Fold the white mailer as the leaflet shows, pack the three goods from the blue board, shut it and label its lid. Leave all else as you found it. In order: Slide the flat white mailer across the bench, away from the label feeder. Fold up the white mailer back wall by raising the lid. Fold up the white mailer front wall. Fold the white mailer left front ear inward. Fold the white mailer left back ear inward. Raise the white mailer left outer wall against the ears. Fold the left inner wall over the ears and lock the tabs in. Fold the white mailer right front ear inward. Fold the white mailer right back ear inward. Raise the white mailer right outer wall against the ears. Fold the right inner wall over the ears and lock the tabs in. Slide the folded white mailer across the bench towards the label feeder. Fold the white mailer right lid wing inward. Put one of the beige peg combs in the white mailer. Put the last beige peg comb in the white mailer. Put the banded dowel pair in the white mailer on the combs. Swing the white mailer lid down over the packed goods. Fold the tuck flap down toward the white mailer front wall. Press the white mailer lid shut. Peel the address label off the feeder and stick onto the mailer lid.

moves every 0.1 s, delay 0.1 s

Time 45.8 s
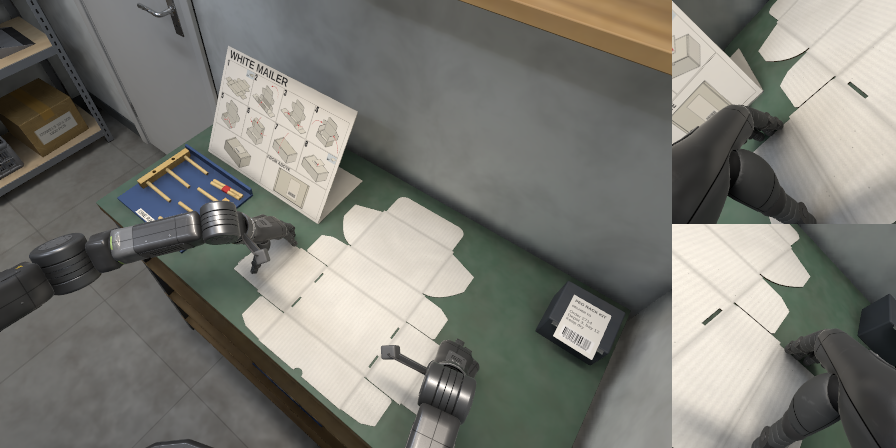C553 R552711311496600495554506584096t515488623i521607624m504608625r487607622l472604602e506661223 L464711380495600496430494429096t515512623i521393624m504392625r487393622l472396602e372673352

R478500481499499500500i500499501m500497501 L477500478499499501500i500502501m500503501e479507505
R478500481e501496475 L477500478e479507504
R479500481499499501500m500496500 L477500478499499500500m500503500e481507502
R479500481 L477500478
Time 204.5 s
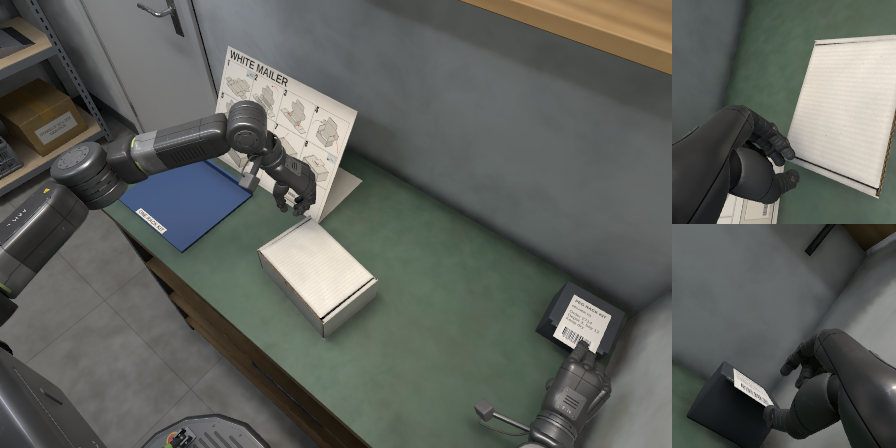C553 R611690314556551566529414542021t515522624i515572626m506544574r490541566l479539560e510695238 L478675388478597503403478501011t515466624i521441625m504440626r488440622l472438609e390640378

R515517522t500501500i500497500m499500500r500499500l500499500
R513507519500500499500t500503500i500496500m500500501
R508502513m500500501r500500501l500500501
R504499506t501508498i501491498r500501499l500501500
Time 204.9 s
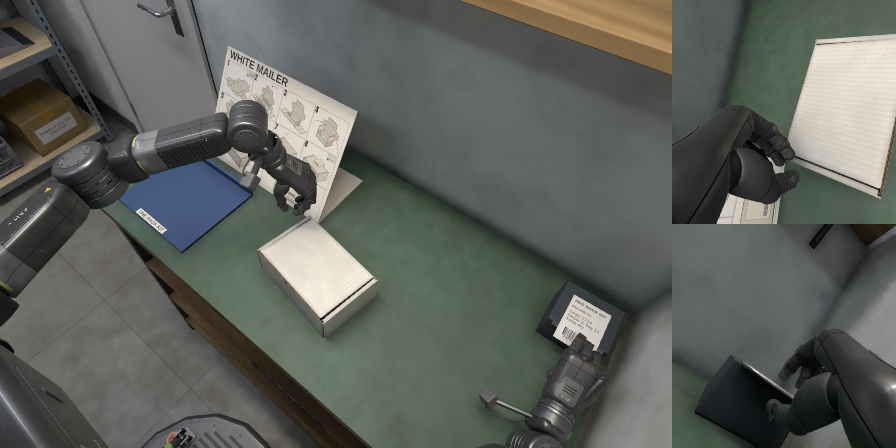C553 R618696322556547568526412539013t515527624i515566625m506543574r490540566l479539560e513685254 L478675389478597502403478501011t515466624i521441625m504440626r488440622l472438609e390640378

Rt500499500i499500500r500501500
Rt500503499i500497499
Rt501512497i502488496m500500497r500500498l501500498
Rt500499501i500502501m500501500r500499500l501500500
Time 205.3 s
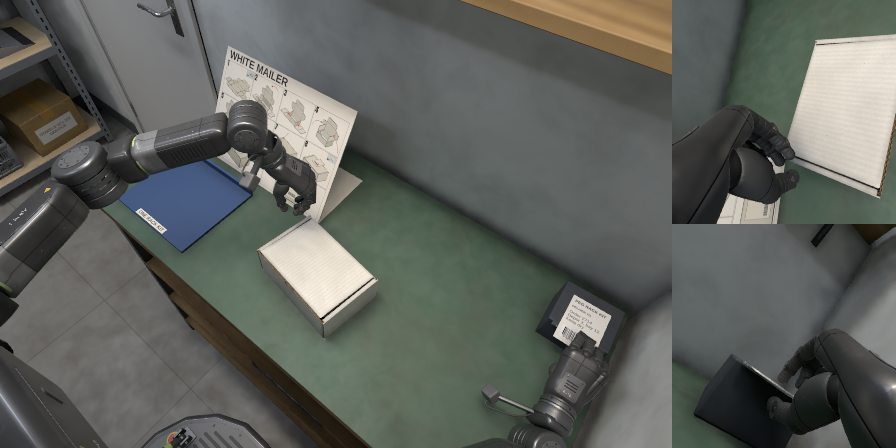C553 R619697323557547568526412539004t516532623i516560624m506543574r490541566l479540559e516680256 L478675389478597503403478501011t515466624i521441625m504440626r488440622l472438609e390640378

Rt500504499i500496499m500500499r500500499l500500499
R497498499t499492502i498509502m500500502r500500501l500500501
R496497498i499505501 L498498499
hold
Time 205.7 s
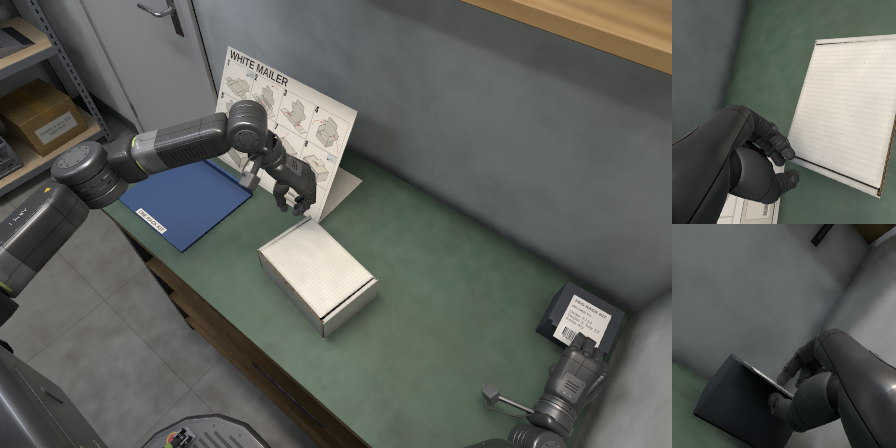C553 R619697323557547568526412539005t515532623i516561624m506544574r490540565l479539559e515681256 L478675389478597502403478501011t515466624i521441625m504440626r488440622l472438609e390640378

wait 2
Rt500501500 L498499500
Rt500505500i500496500
hold
Ri501495500
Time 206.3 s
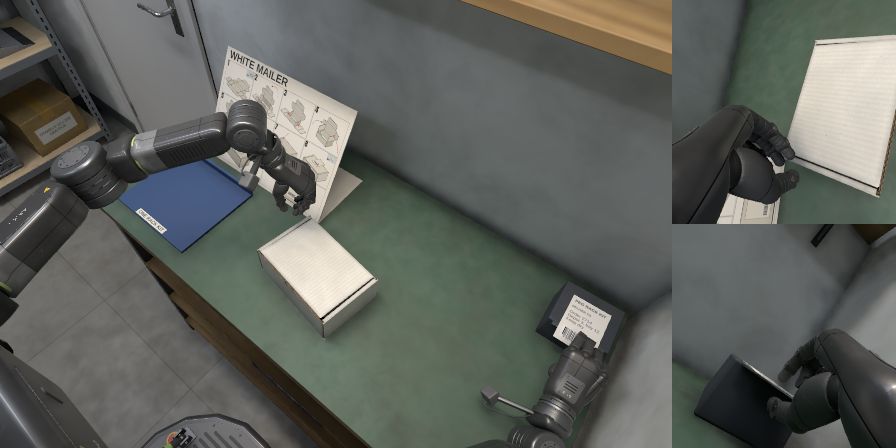C553 R618697323557547568526412539009t515530624i515564625m506544574r490540566l479539559e515682256 L478675388478597503403478501011t515466624i521441625m504440626r488440622l472438609e390640378

Rt500503500i501495500
Rt500503500i501495500
Rt500503500i500495500
Rt500503500i500495500
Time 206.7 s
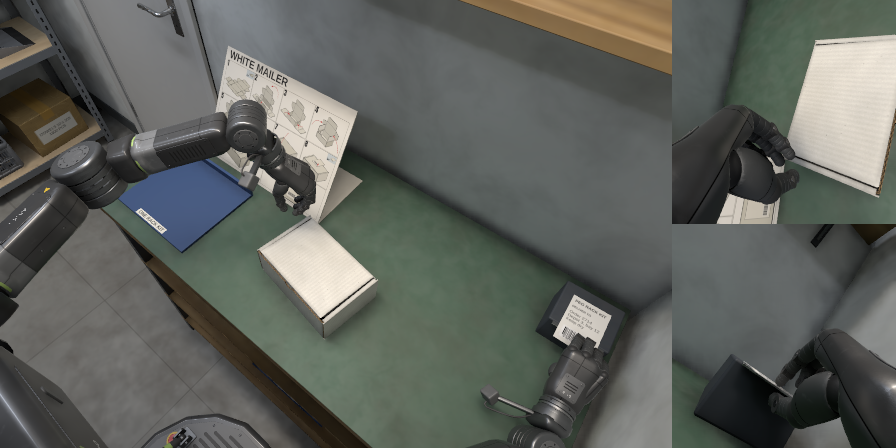C553 R618696323557547568526412539000t515535624i516558626m506544574r490540566l479539559e515682256 L478675388478597502403478501011t515466624i521441625m504440626r488440622l472438609e390640379

Rt500503501i499500500
Rt500503500i500501499
Rt500504500
Rt500502499i501497499
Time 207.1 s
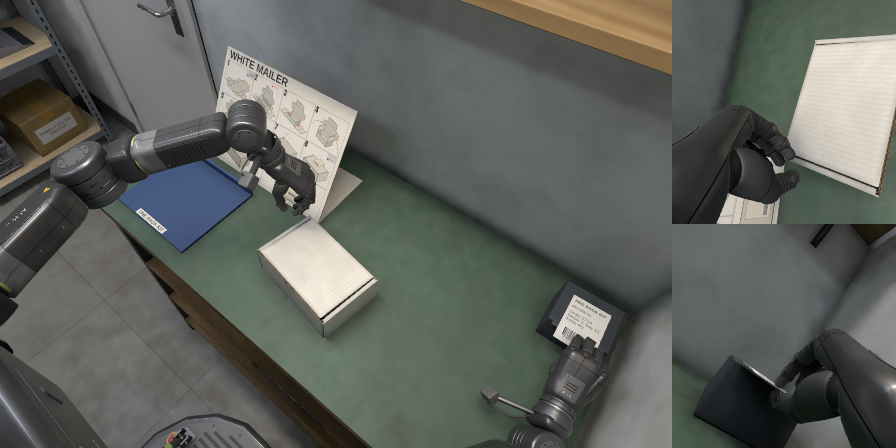C553 R618696323557547568526412539000t515539625i516557626m506544574r490540566l479539559e515682256 L478675388478597502403478501011t515466624i521441625m504440626r488440622l472438609e390640378

Rt500507498i501490498m500500499r500500499l500500499
Rt501507497i502489497m500500497r500500498l500500498
Rt501508497i502489496r500500497
Rt501508497i502488496m500500497l500500498
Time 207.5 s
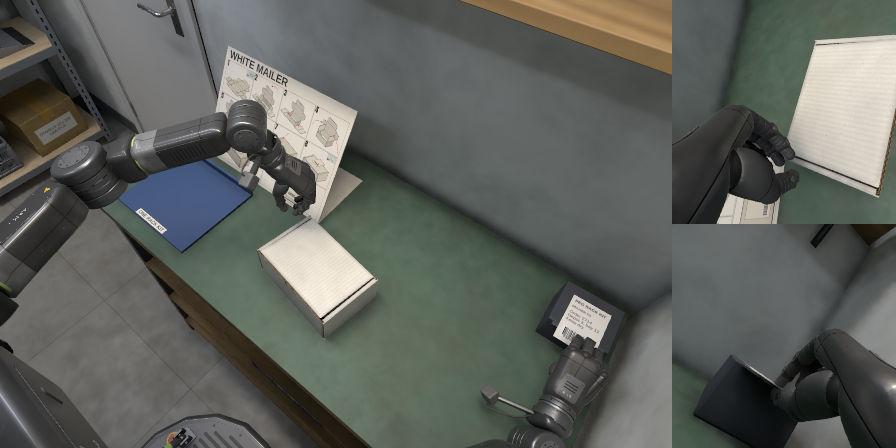C553 R618696323557547568526412539000t515541624i516556626m506544573r490540565l479540558e515682256 L478675388478597502403478501011t515466624i521441625m504440626r488440622l472438609e390640378

Rt501509497i502487496m500500498r500501498
Rt500510497i502486495m500500498l500500498
Rt501511496i503485494m500500498r500501498
R498499499t501512495i503484493
